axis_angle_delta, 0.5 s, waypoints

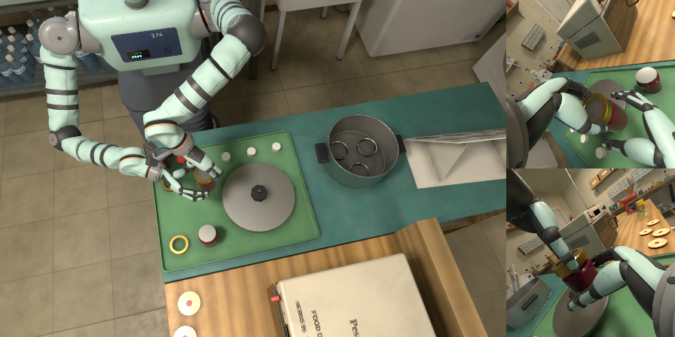R 523 89 162, -9 97 -21, 100 9 0, 78, tips 13 -6 105, 18 84 105, 3 85 105. L 525 100 206, 0 0 -100, -55 -84 0, 51, tips 12 -7 105, 18 -71 105, 3 -71 105. Base. Camera 896 135 1085, -38 11 -92, 20 98 3

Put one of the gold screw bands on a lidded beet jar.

right position: 0.0 0.8 -0.2; rotation: -0.19 0.11 -0.98 0.3; gripper: 7.8; thumb: 0.0 0.0 0.0; middle: 0.0 0.0 0.0
left position: 0.0 0.0 0.1; rotation: 0.65 0.12 -0.75 0.2; gripper: 3.7; thumb: 0.1 -2.0 -0.2; index: -0.1 1.3 -0.1; middle: 0.0 0.7 -0.1
base: 0.0 0.0 0.0
